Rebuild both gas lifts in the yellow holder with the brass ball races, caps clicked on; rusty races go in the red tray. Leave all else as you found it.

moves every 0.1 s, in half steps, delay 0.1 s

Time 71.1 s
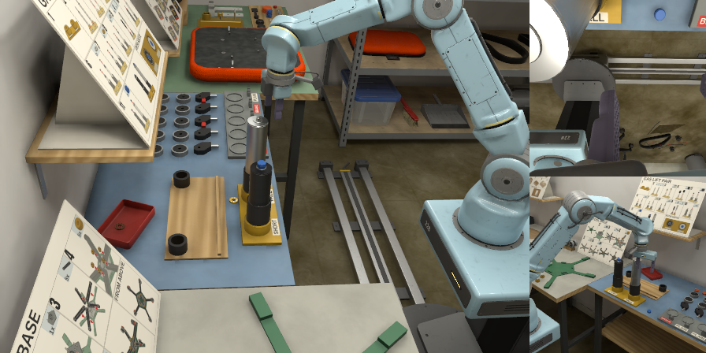C536 R518655524499600500469499595062e594578512

R467446424
R460476428500502500500
R459506441
R473538467
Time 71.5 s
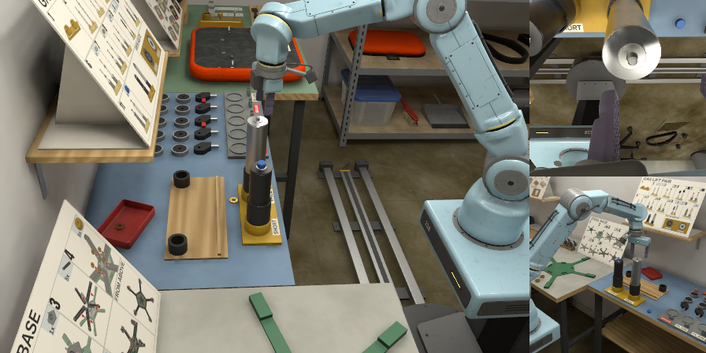C536 R510646508499600500471500596062e591577504

R488558492
R497560503
R499550504
R500528503
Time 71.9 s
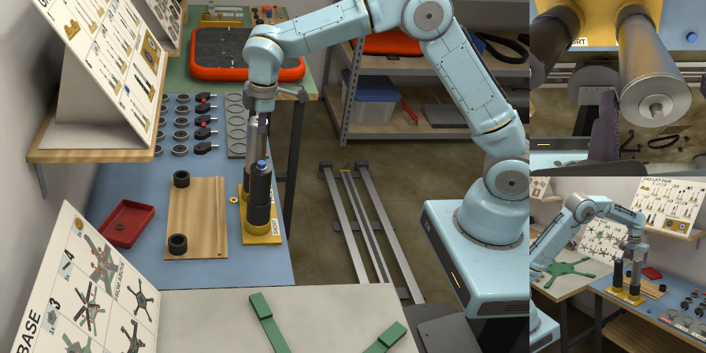C536 R508658505499600500471500596062e586581503

hold
hold
hold
R500500500501500499460
R500500500501500499460
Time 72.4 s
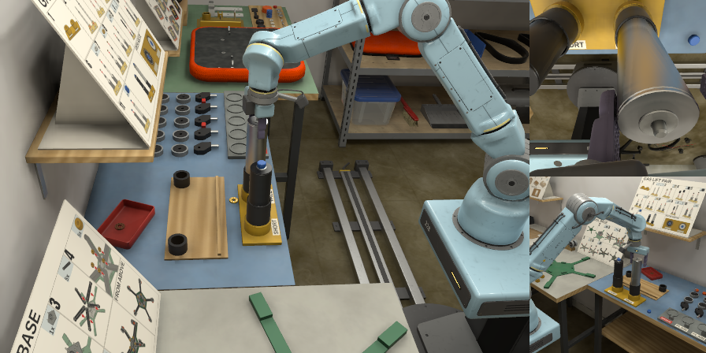C536 R508660506499600500471500596062e585582504

R500500500500500500460
R500500500499500501460
R500500500500500500490
R500500500500500500490
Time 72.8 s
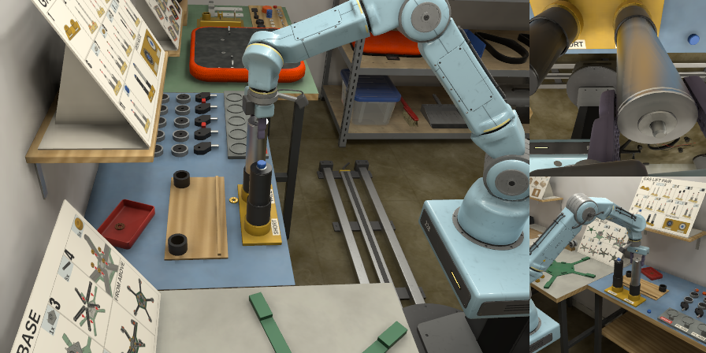C536 R508660506499600500471500596049e585582504

R500494500500500500490
R500482500
R499458501
R500434500
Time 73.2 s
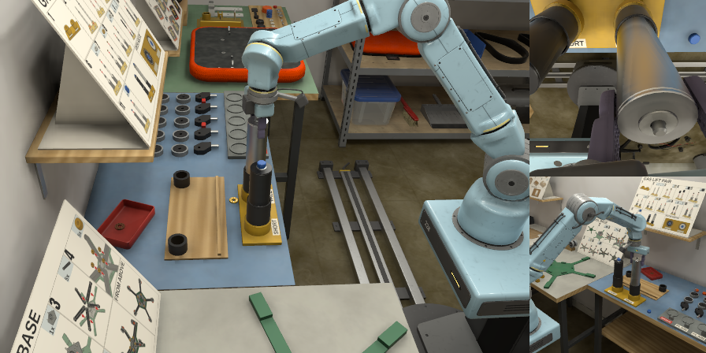C536 R507659506500600500471500596049e585582504

R500412500
R500398500
R500392500
R499392499
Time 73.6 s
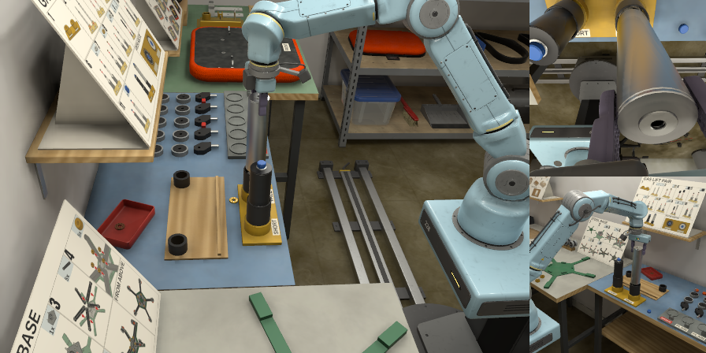C536 R508642506500600500471500596049e588579501

R499392499
R500392500
R499400499
R499416499
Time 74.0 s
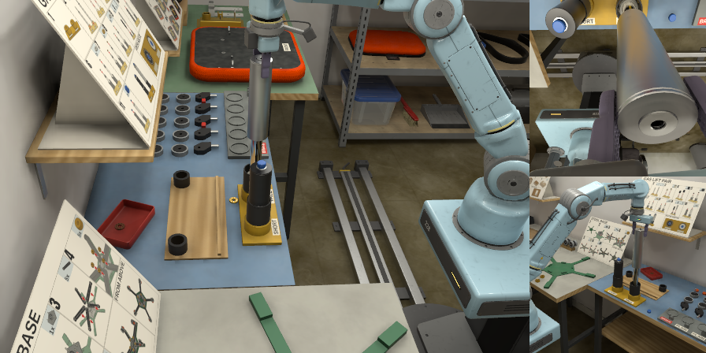C536 R508618506500600500471500596049e588578498

R499442499
R500474500
hold
hold
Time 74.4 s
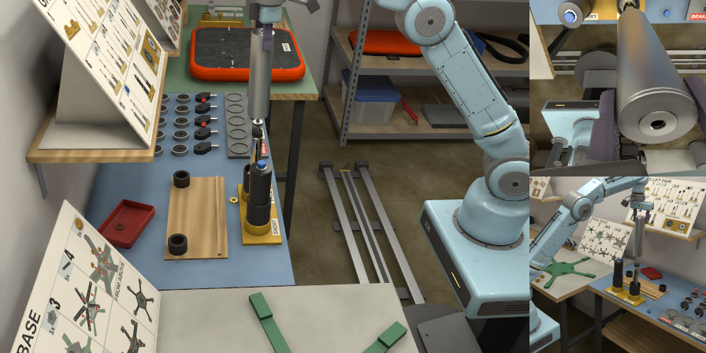C536 R507606506500600500471500596049e584581496

hold
R509480484
R520466467
R531470439
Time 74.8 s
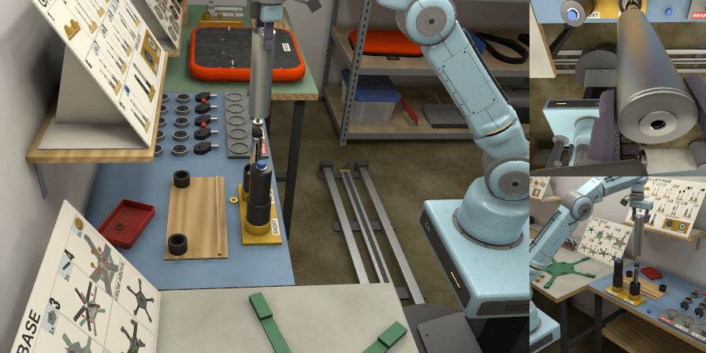C536 R509604504500600500471500596049e585580496

R536490416e550458475
R534512406e551462476
R530530408
R524546411
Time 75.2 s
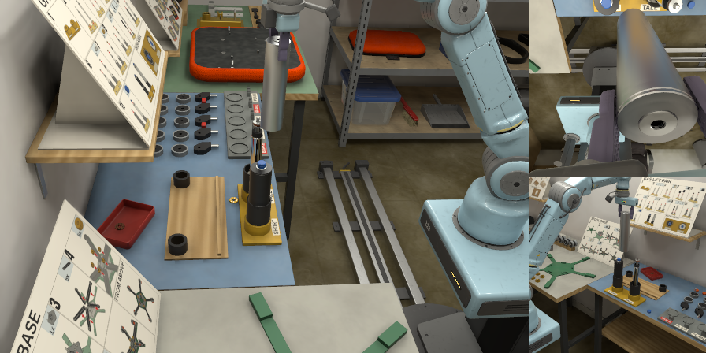C536 R516604485499600500471500596049e594572490

R520556413
R515562421
R509566425
R504572430
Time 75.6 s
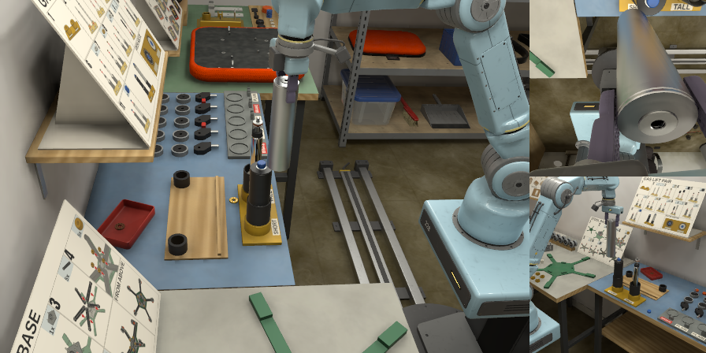C536 R519618467499600500471500596049e600569485

R500580435
R496584442
R491586448
R485590460
